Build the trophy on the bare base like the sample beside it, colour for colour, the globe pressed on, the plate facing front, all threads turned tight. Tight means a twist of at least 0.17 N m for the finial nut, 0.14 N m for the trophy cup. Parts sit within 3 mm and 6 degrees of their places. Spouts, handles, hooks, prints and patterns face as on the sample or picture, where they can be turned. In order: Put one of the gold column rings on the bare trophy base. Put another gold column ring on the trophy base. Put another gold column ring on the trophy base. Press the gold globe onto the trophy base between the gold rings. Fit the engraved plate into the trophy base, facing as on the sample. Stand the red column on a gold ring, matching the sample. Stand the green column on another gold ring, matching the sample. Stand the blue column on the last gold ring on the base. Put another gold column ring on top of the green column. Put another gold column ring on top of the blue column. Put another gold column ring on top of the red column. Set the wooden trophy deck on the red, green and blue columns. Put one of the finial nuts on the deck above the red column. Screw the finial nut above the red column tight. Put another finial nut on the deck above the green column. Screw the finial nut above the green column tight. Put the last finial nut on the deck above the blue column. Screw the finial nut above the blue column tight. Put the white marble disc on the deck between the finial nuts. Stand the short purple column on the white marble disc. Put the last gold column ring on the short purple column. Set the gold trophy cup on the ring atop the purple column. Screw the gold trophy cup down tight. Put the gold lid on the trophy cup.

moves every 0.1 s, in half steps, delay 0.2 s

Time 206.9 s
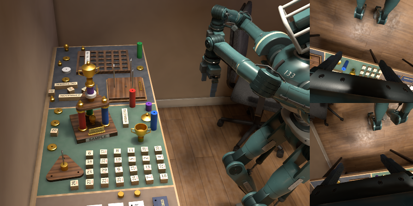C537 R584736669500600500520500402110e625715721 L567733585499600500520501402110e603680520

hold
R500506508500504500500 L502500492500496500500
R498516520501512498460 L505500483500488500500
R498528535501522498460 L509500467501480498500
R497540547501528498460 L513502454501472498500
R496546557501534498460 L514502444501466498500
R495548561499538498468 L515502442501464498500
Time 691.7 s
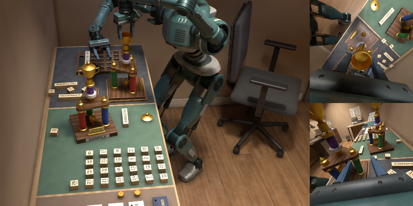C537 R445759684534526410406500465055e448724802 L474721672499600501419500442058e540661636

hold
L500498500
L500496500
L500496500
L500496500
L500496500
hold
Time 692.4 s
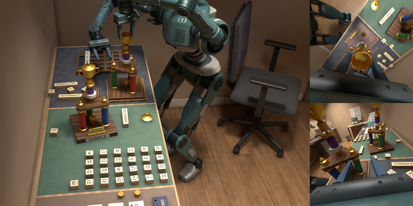C537 R445759684534526410406500465055e448724802 L474720672499600501419500442058e540661636

hold
hold
L500498500
L500494500
L500492500
L500492500
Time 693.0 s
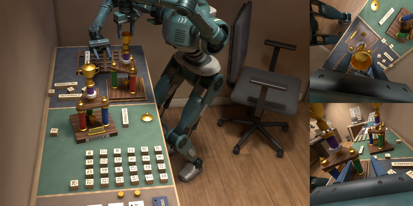C537 R445759684534526410406500465055e448724802 L474719672499600501419500442058e540660636

L500494500
L500494500
hold
hold
hold
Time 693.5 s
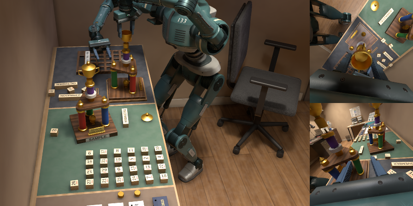C537 R445759684534526410406500465055e448724802 L474718672499600501419500442058e541660637

L500502500500512500500
L500502500500524500500
L500504500500530500500
L500504500500532500500
L502506501500532500500
L502506501500528500500
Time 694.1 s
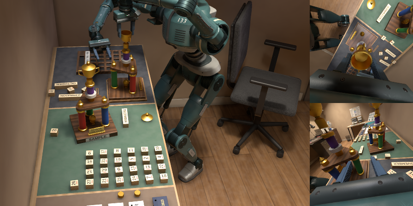C537 R445759684534526410406500465055e448724802 L474718672499600501410499457058e540662635

L500504500500518500500
L500504500
hold
hold
hold
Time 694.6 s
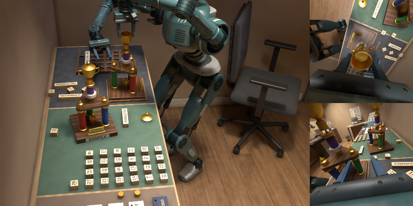C537 R445759684534526410406500465055e448724802 L474720672499600501404499473058e539663634

L500500500
L500502500
L500504500
L500504500
L500502500
L500502500
hold
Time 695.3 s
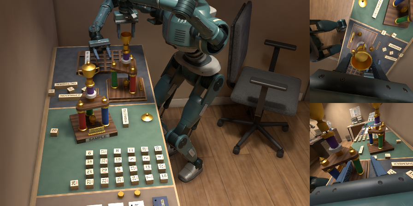C537 R445759684534526410406500465055e448724802 L474721672499600501404499473058e539663634

hold
hold
hold
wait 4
L500500500500544500500
L500500500500588500500
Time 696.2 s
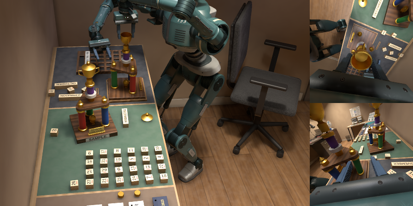C537 R445759684534526410406500465055e448724802 L474721672499600501403500475058e539663633

L500500500500606500500
L502500501499606502500
L502500501499606502500
L500500500500608500500
L501500502500606500500
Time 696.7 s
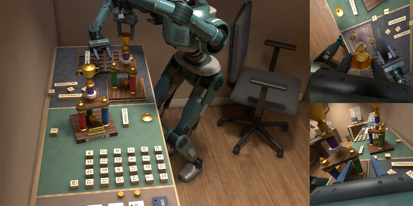C537 R445759684534526410406500465055e448724802 L474721672499600500419499558058e535671629

L501500502502606501500
L502500501502608501500
L502500501500606500500e490520493
L501500502500608500500
L501500502502606501500
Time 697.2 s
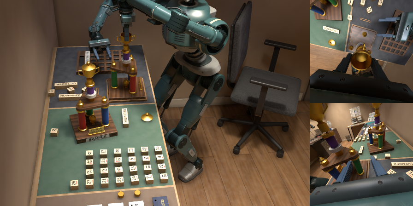C537 R445759684534526410406500465055e448724802 L474721672499600500503500600058e532678626

L501500502502606501500
L501500502500606500500
L502500501500606500500
L502500501500600500500e500500500
L502500501500564500500
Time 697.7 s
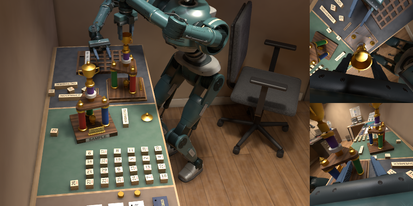C537 R445759684534526410406500465055e448724802 L474721672499600500585501553058e529684624

hold
Le504494501
hold
hold
L500500500500500500509
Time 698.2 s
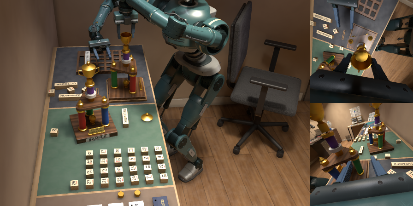C537 R445759683534526410406500465055e448725802 L474721672499600500596501527058e530682624

hold
hold
hold
L500498500500496500500
L500484500500484500500
L500472500500466500500
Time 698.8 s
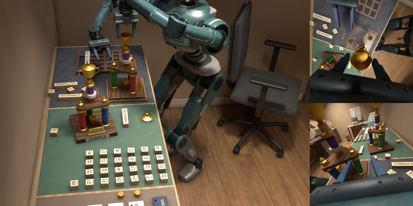C537 R445759684534526410406500465055e448724802 L474721672499600500596501527067e530682624

L500480500501434498500
L500492500501404498500
L500500500500392500500
L500500500499390502500
L500500500500390500500e516470509
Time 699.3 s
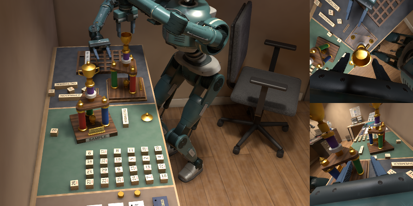C537 R445759684534526410406500465055e448724802 L474717672500600500559500581067e532677627

L500500500500388500500
L500500500500388500500
L500500500500388500500
L500500500500388500500
L500500500500388500500
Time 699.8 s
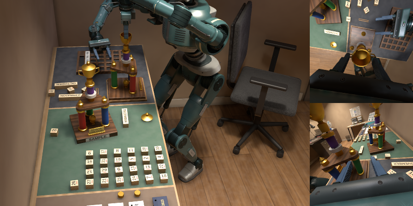C537 R445759684534526410406500465055e448724802 L474717672499600500472499596067e535669629

L500500500501390498500e516470523
L500500500500390500500
L500498500500388500500
L500502500500394500500
L500516500500420500500
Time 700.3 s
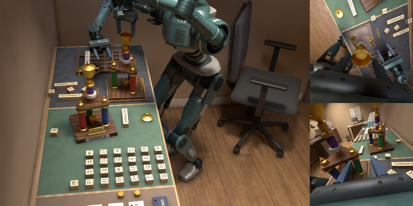C537 R445759684534526410406500465055e448725802 L474717672499600500403499526067e540662635

L500528500500450500500
L501522498500474500500
hold
hold
L500498500500502500497
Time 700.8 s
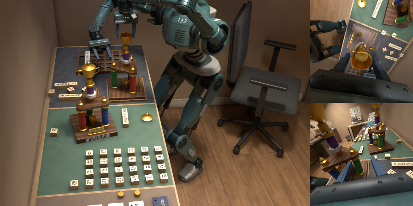C537 R445759684534526410406500465055e448725802 L474721672499600500404499472067e541660637

hold
L500500500500500500497
hold
L500500500500500500497
hold
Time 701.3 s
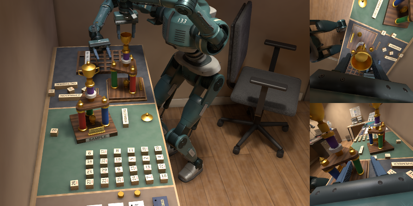C537 R445759684534526410406500465055e448725802 L474721672499600500404499473061e541660637

L500500500501500498497
hold
L500500500500508500500
L499500502500544500500
L499500502500582500500
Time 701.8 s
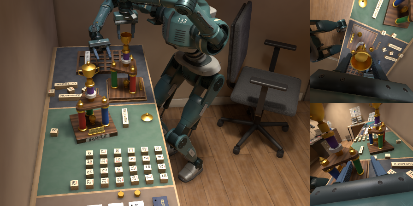C537 R445759684534526410406500465055e448725802 L474721672499600500403499474058e540660637

L501500502500604500500
L501500502500608500500
L501500502502606501500
L501500502502608501500e487524480
L501500502500608500500
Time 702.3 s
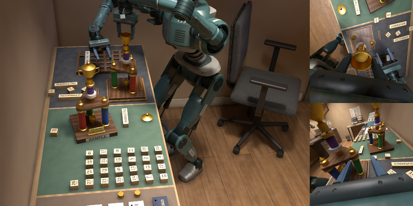C537 R445759683534526410406500465055e448725802 L474721672499600500413499550058e537667631

L501500502500608500500
L502500501502606501500
L502500501502606501500
L502500501500606500500
L502500501500608500500
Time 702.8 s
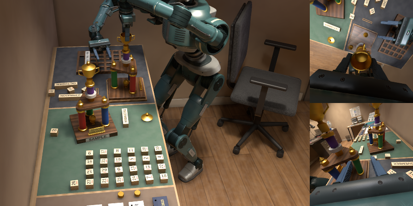C537 R445759684534526410406500465055e448724802 L474721672499600500503500600058e533674627

L502500501500608500500
L502500501500606500500e491520495
L502498501500606500500
L502498501500600500500
L502498501500564500500
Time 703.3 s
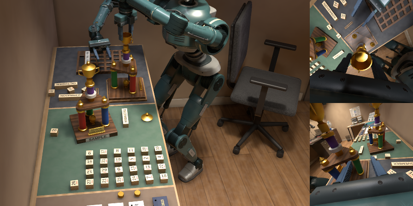C537 R445759684534526410406500465055e448725802 L474721672499600500584501554058e531680625

L502498501500524500500
hold
hold
L500498500500500500509
hold
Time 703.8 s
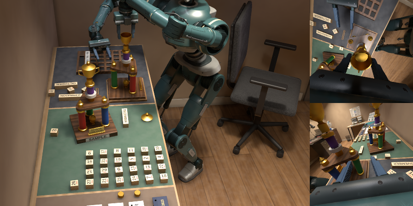C537 R445759684534526410406500465055e448724802 L474721672499600500596501527058e530682624

hold
hold
L500498500500496500500
L500486500500484500500
L500474500500466500500
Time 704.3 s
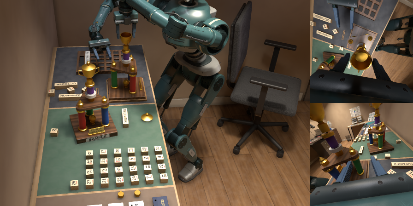C537 R445759684534526410406500465055e448724802 L474721672499600500596501527067e530682624

L500480500501434498500
L500492500501404498500
L500500500500390500500
L501500498500390500500e516470509
L502500499500390500500
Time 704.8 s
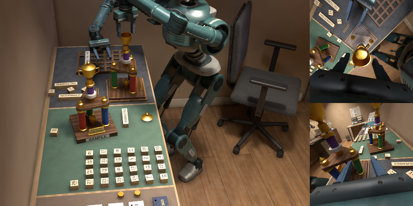C537 R445759684534526410406500465055e448724802 L474717673500600501567500575067e532677627

L500498500500388500500
L499500502500388500500
L500500500500390500500
L500500500500390500500
L500500500500388500500
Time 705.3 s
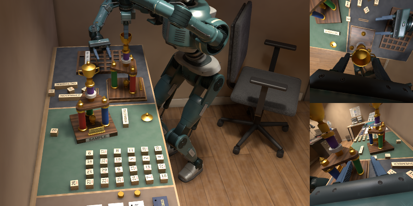C537 R445759684534526410406500465055e448725802 L474717673499600501472499596067e536669630

L500500500501388498500e514468523
L500500500501388498500
L500500500500388500500
L500502500500394500500
L500514500500420500500
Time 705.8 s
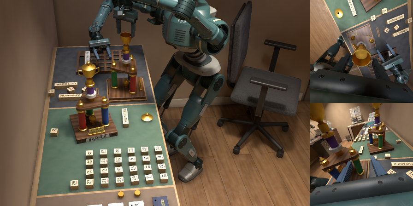C537 R445759684534526410406500465055e448724802 L474717673499600501401499515067e540662635

L500526500500448500500
L501522498500474500500
hold
L500500500
L500500500500502500497
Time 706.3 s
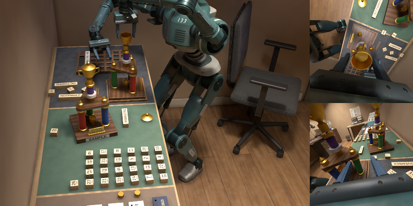C537 R445759684534526410406500465055e448724802 L474721672499600501404499472067e541659637

hold
L500500500500500500497
hold
L500500500500500500497
hold
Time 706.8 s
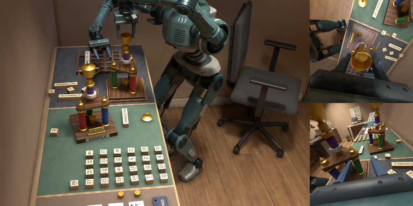C537 R445759684534526410406500465055e448724802 L474721672499600501404499473061e541660637

L500500500501500498497
hold
L500500500500508500500
L500500500500544500500
L500500500500582500500
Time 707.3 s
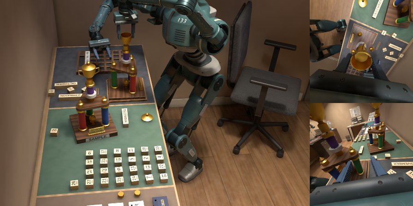C537 R445759684534526410406500465055e448724802 L474721672499600501404499473058e540660637

L499500502500602500500
L501500502500608500500
L501500502500606500500e489524480
L501500502500608500500
L502500501502606501500
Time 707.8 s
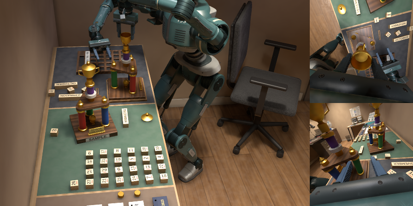C537 R445759683534526410406500465055e448724802 L474721672500600500419500558058e537666632

L502500501502608501500
L501500502500608500500
L501500502500606500500
L502500501502606501500e491522489
L502500501502606501500
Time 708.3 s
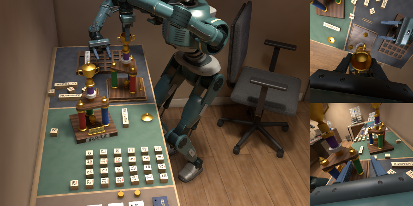C537 R445759684534526410406500465055e448724802 L474721672499600500494500600058e533674627

L502500501500608500500
L502500501500608500500
L502500501500606500500
L502500501500598500500
L502500501500564500500
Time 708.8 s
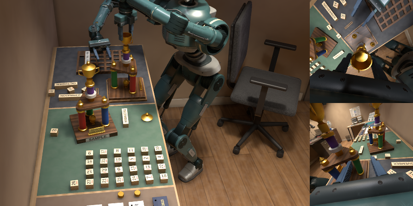C537 R445759684534526410406500465055e448724802 L474721672499600500585501553058e531681625

hold
hold
hold
L500500500500500500509
hold
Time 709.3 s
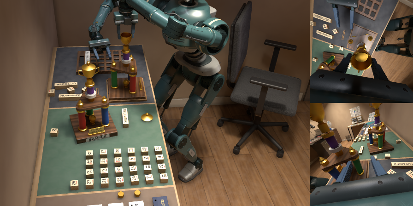C537 R445759684534526410406500465055e448724802 L474721672499600500596501527058e530683624

hold
L500500500
L500490500500490500500
L500476500500476500500
L500474500500450500500
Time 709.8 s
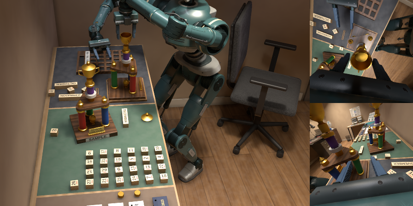C537 R445759684534526410406500465055e448724802 L474721672499600500596501529067e530682624

L502486501501418498500e512472510
L500498500501396498500e514470508
L500500500500388500500
L500500500500390500500
L500500500500390500500
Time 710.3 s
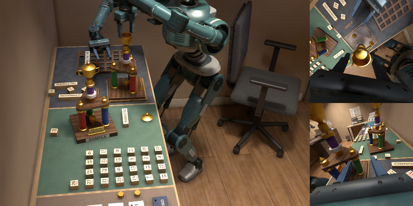C537 R445759684534526410406500465055e448724802 L474717672500600500550500586067e532675627

L498500499500390500500
L500500500500388500500
L500500500500388500500
L500500500500388500500e517468521
L500500500500388500500
